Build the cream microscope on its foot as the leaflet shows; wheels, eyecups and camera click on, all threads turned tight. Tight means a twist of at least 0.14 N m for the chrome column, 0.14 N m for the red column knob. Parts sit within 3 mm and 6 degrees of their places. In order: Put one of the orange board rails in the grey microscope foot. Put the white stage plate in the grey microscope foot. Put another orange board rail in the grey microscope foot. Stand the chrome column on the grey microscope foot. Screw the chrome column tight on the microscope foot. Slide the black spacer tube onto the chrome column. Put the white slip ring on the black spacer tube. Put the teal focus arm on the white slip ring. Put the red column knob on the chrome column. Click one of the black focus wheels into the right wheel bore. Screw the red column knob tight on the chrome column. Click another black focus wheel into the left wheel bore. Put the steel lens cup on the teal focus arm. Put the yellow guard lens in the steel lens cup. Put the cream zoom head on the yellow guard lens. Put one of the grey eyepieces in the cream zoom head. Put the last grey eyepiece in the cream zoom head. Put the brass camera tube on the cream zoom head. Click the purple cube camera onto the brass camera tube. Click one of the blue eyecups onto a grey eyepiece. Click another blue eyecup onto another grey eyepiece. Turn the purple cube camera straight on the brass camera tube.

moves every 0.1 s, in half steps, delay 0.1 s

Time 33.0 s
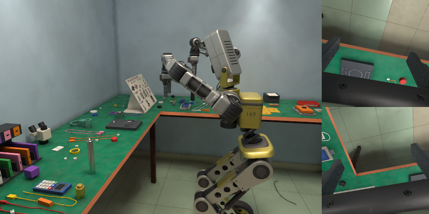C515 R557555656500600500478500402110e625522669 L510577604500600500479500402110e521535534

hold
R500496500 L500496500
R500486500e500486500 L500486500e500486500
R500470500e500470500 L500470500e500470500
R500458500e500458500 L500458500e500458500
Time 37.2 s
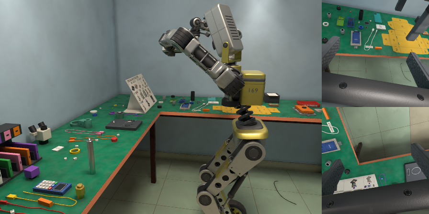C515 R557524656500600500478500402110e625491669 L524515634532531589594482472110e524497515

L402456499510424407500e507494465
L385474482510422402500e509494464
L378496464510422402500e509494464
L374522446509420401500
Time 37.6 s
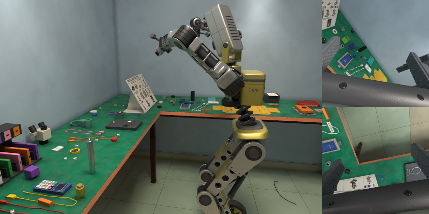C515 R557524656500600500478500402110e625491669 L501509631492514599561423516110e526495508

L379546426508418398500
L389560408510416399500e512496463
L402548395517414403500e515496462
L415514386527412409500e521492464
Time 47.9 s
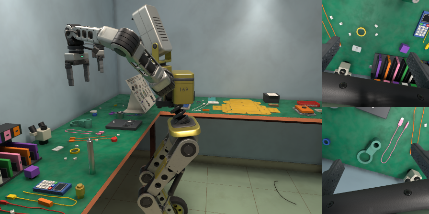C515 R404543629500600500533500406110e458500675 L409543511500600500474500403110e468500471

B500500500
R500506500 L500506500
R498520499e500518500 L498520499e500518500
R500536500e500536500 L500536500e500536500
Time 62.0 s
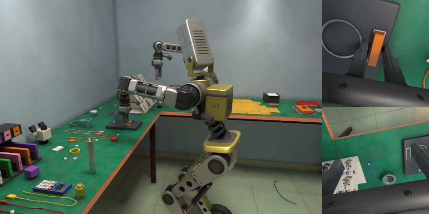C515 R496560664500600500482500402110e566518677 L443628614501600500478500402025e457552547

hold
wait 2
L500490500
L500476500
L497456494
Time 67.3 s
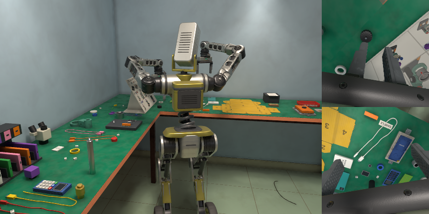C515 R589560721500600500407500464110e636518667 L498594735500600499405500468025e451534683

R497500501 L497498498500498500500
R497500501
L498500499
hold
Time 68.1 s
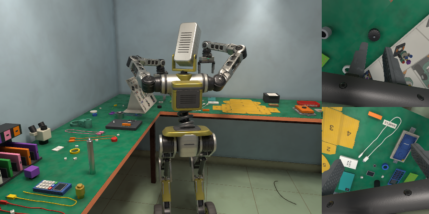C515 R590560721500600500406500466110e637518667 L500594736500600499405500469026e450533684

L428422489502490504540
L420414486504488505540
L416410486503488506540e465466452
L414412485503488506511e470468455
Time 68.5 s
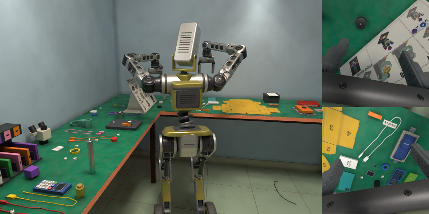C515 R590560721500600500406500466110e637518667 L484577734497600502408498461107e441527674

L410418485503488506500e470476455
L403424483504486505500e469484457
L395436481504486505500e467490458
L388448482505486507500e466496459
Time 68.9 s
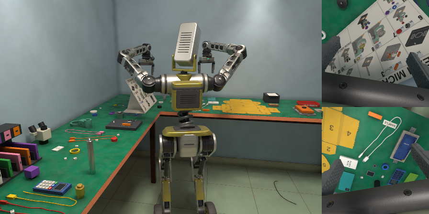C515 R590560721500600500406500466110e637518667 L464560730493600505412496452109e434523665

L384462481505486507500e465504461
L382474480504488505500e465510461
L379486478504488505500e463516460
L379498478506486506500e462520462
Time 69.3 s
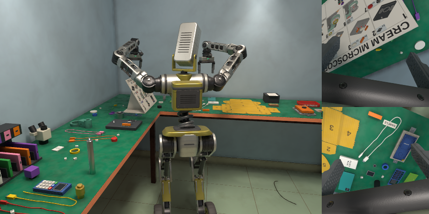C515 R590560721500600500406500466110e637518667 L439552726489599507417495444109e426525656

L380516479506486506500e461528464
L382532480506486506500e463534465
L388552482506486506500e463540465
L399566483506486506500e464544466
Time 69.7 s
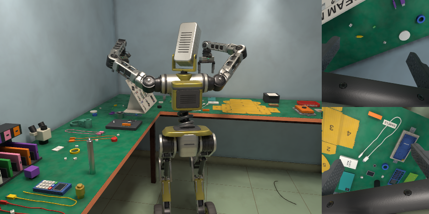C515 R590560721500600500406500466110e637518667 L413557721484598510424494435109e418532648

L411582486506486506500
L422594487506486506500
L433602489507488504500
L439606490507488504500
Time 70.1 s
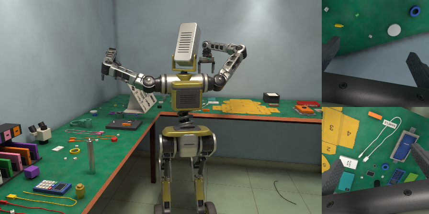C515 R590560721500600500406500466110e637518667 L394575718479597512431495428109e411544641

L441608491507488504500
L441608491507488504500e485554478
L442606489507488504500
L440606488507488504500
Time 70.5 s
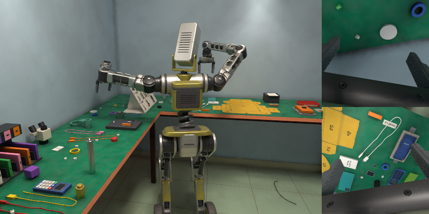C515 R590560721500600500406500466110e637518667 L381599716476596515438497422109e408555637

L442604492508488502500
L445600491508490502500
L458576492505492503500
L473548494503494502500
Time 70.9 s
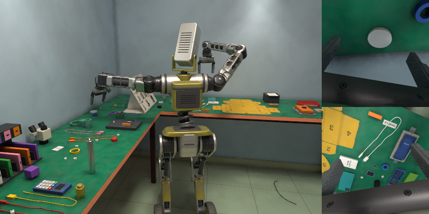C515 R590560721500600500406500466110e637518667 L369621714472594518445499417109e408560636

L487522499
L496508500502500501500
hold
hold
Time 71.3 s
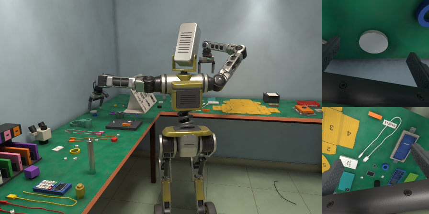C515 R590560721500600500406500466110e637518667 L367625713471594519446500416109e408560636

hold
hold
L500498500
L501498498
hold
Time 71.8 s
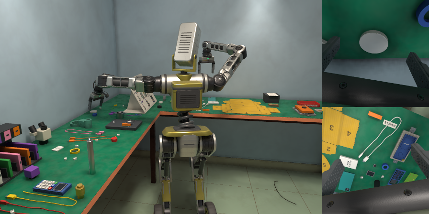C515 R590560721500600500406500466110e637518667 L367625713471594519446500416109e408560636

hold
hold
L483512513500500500464
L467524525
L468532523
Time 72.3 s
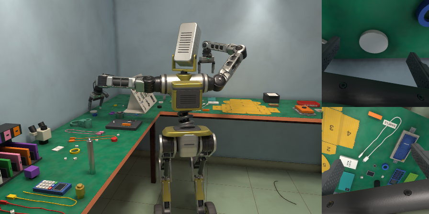C515 R590560721500600500406500466110e637518667 L364626715471594519446500416092e409560641

L479532516
L490526506
L496518502
L500510500
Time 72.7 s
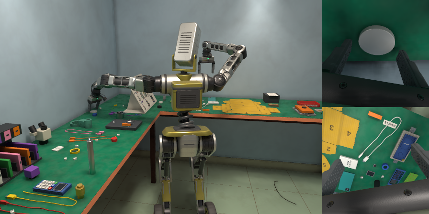C515 R590560721500600500406500466110e637518667 L360632717471594519446500416073e410562646

hold
hold
hold
L500498500500500500460
L500498500500500500460
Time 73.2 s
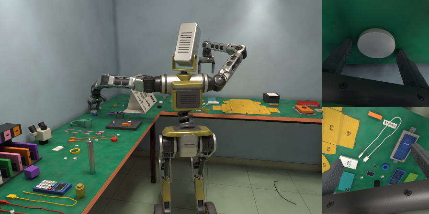C515 R590560721500600500406500466110e637518667 L361633717471594519446500416073e410562646

L500500500500500500460
L500502500500500500490
L500500500500500500490
L500500500500500500490
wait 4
R502532497500484500500 L500476500
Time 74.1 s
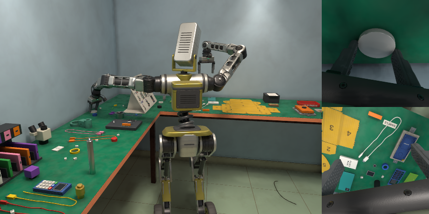C515 R590560721500600500406500466110e637518667 L361633717471594519446500416055e410562646

R502566492500466500500 L500456500
R505592491500452500500e529538505 L502464501
R503604490500446500500e528542507 L500488500
R504612489500442500500e527546509
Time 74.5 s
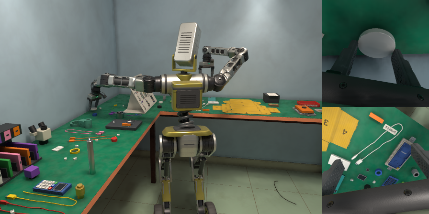C515 R591575720500600500419500442110e642526669 L361627718471594519446500416055e410560645

R505614487500442500500e525548510
R505614487500442500500e521548512
R503612488500442500500e519556515
R504608489500442500500e516560516
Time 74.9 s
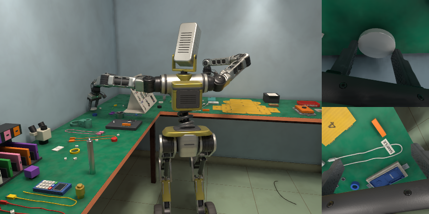C515 R592600717500600500451500413110e647537672 L361627717471594519446500416055e410560645

R504602489500446500500e510552515
R502580492500458500500e506534510
R501554494500472500500e503522506
R502528497500486500500e503512502
